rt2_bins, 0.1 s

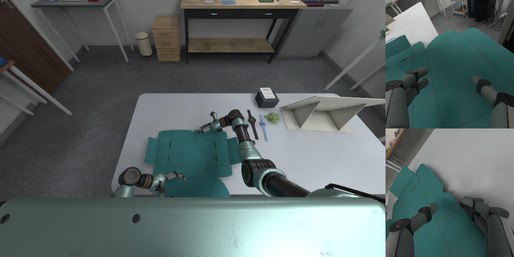R 556 -55 38, 6 77 -64, 70 -48 -52, 45, tips 0 -32 146, 12 30 147, -12 31 147. L 213 67 61, -8 -78 -62, -86 38 -36, 80, tips 0 50 145, 12 -47 147, -12 -48 147. Base. Head 0 57. Camera 121 0 741, 54 0 -84, 0 -100 0

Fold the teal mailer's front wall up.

0 128 128 128 128 128 128 164 128 128 128 128 128 128 128 128 128 144 124 127 128 134 135 92 128 128 128 128 128 128 128 128 128 128 128 128 128 128
